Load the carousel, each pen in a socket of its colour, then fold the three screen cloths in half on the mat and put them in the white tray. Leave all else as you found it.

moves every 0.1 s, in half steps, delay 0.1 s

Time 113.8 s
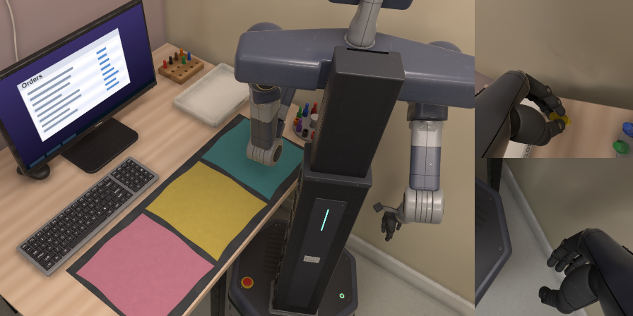C549 R649837457495596471514530595030t515524625i521569625m504569625r488570622l472572609e624722405 L563749553499600503508503400002t515461624i524445625m506443626r490457556l478458551e533751478

L592500454500508500500
L588502454500508500500
L580502456
L572502457500504500500
L562502458
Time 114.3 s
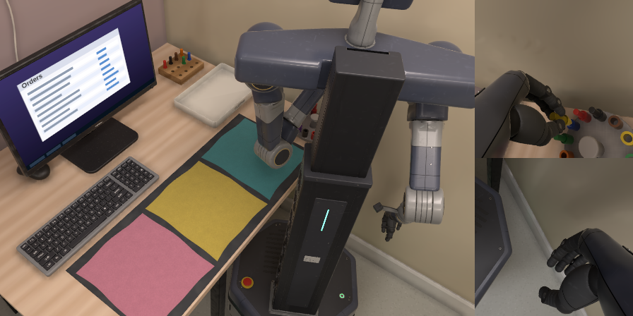C549 R649837457495596471514530595030t515524625i521569625m504569625r488570622l472572609e624722405 L587750541498600504502504400002t515462624i524445625m507443625r490457556l478458551e540749476

L555502459
L547506463
L536512470
L522520483
L511526492
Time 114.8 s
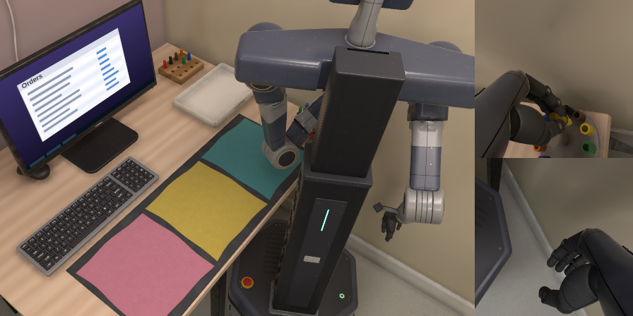C549 R649837457495596471514530595030t515524625i521569625m504569625r488570622l472572609e624722405 L598752533499600504502504400002t515462624i524445625m507443625r490457556l478458551e544749474

L504530497
L500532498
L498524498
L498514500
L498506500
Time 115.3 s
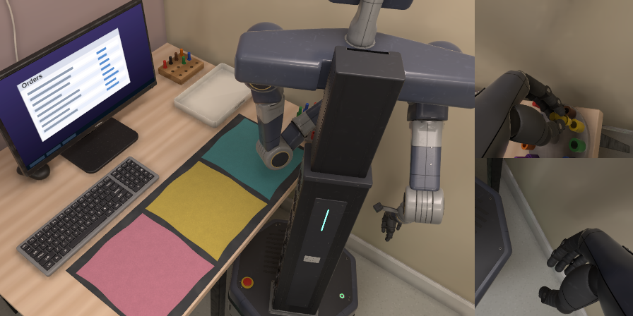C549 R649837457495596471514530595030t515524625i521569625m504569625r488570622l472572609e624722405 L599759532499600504502504400002t515462624i524445625m507443625r490457556l478458551e539750475

hold
hold
Lt500488497i499505499
hold
L498500500
hold
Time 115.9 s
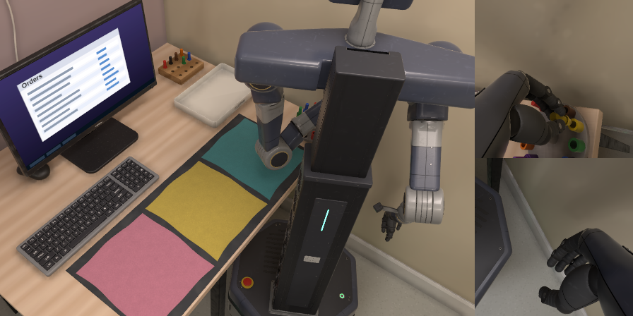C549 R649837457495596471514530595030t515524625i521569625m504569625r488570622l472572609e624722405 L599760532499600504502504400002t515462625i524446625m507443625r490457556l478458551e539750475

hold
L498502500
L498506500498500502500
L498510502497500505500
L498512502497500505500
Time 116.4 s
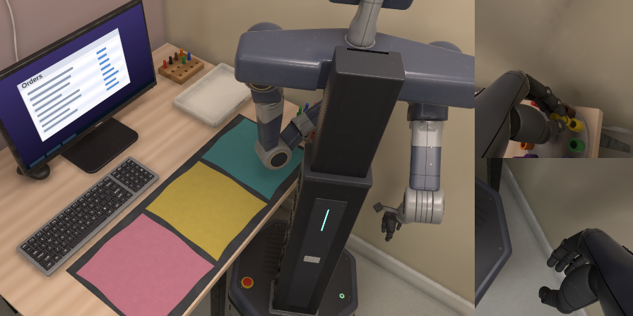C549 R649837457495596471514530595030t515524625i521569625m504569625r488570622l472572609e624722405 L599761532497600503501503400002t515462625i524446625m507443625r490457556l478458551e539750475

L498512500
L498512500
L498512500
L498510500
L500510500
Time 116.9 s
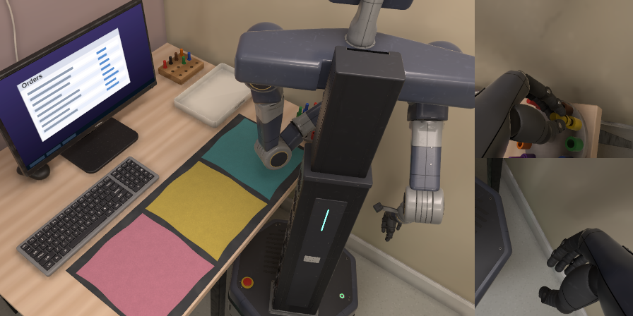C549 R649837457495596471514530595030t515524625i521569625m504569625r488570622l472572609e624722405 L599764532496600502502502400002t515462625i524446625m507443625r490457556l478458551e538750475

L500512498
L498512498
L498510500
L498506500
L498504500
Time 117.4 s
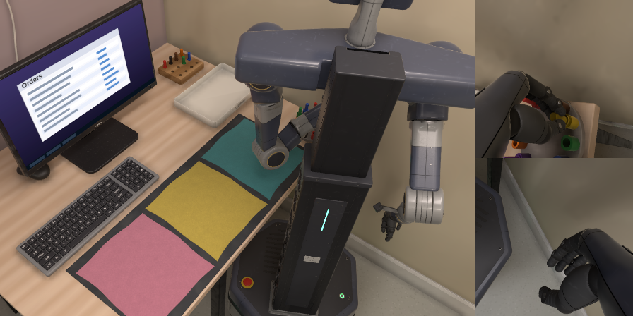C549 R649837457495596471514530595030t515524625i521569625m504569625r488570622l472572609e624722405 L599767532496600502501502400002t515462625i524446625m507443625r490457556l478458551e536750475

L500502500
hold
hold
hold
Lt501494498i499502499m499504498
Lt500501500i500501500m500501500
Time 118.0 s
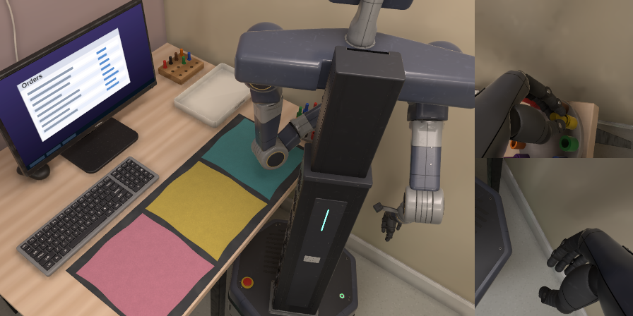C549 R649837457495596471514530595030t515524625i521569625m504569625r488570622l472572609e624722405 L599767532496600502501502400003t515462625i524446625m507443625r490457556l478458551e536750475

Lt500502500i500498500m500498500
Lt500503500i500497500m501497500
Lt500503500i500496500m500496500
Lt500508500i500492500m500492500r500501502l500501501
Lt500506500m500494500r500501504l500502504
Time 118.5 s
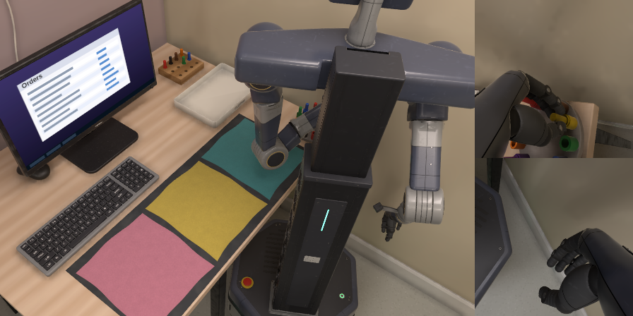C549 R649837457495596471514530595030t515524625i521569625m504569625r488570622l472572609e624722405 L599767532496600502501502400010t515466625i524442626m507439626r490457556l478458551e536750475

Lt500504499m500498500l500501503
Lr500501506l501501505
Ll501501504
Lr500501505l501501504
Li499500500r500500502
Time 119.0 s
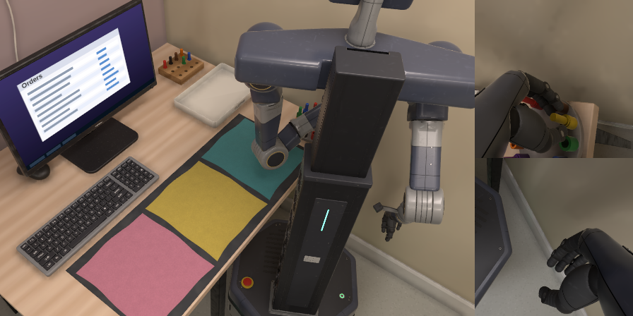C549 R649837457495596471514530595030t515524625i521569625m504569625r488570622l472572609e624722405 L599767532496600502501502400020t515471624i524436626m507436626r490459563l479461557e536750475

Lr500500502
Ll500500501
hold
L498496500
L498490500
L498480500
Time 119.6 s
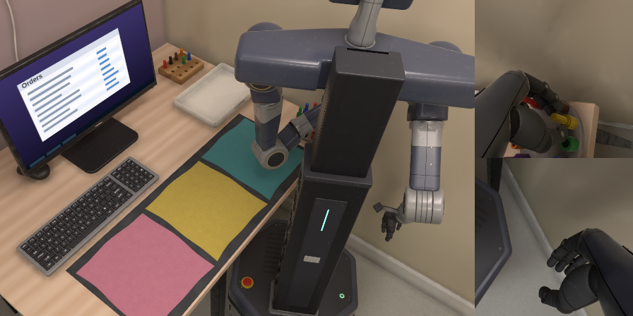C549 R649837457495596471514530595030t515524625i521569625m504569625r488570622l472572609e624722405 L599767532496600502502502400020t515471624i523436626m507436626r490459566l479461560e536750475

L496470501
L487464506
L472464514
L453468523
L436474532
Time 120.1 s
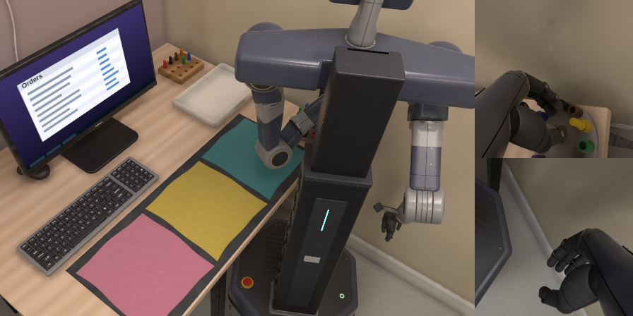C549 R649837457495596471514530595030t515524625i521569625m504569625r488570622l472572609e624722405 L593758535496600502502502400020t515471624i523436626m507436626r490459566l479461560e538750476

L429478539
L423480542
L420484544500496500500
L418490549500494500500
L417496551500494500500
